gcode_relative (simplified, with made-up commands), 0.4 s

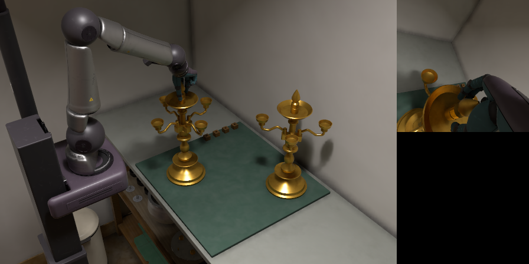R 467 115 399, 1 0 -100, 71 70 0, 40, tips 14 18 125, 24 73 125, 6 73 125, -10 40 66, -22 39 59. Base. Camera -222 -1135 1258, 42 69 -59, 85 -53 -3

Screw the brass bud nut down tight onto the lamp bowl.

G91 G1 X0.0 Y0.0 Z0.0 A0.0 B0.1 C0.2 S30.2
M100 (thumb) 1.2 7.4 -1.1
M100 (index) -0.6 -5.0 -0.6
M100 (middle) 0.0 -2.9 -0.5
M100 (base) 0.2 0.1 0.1
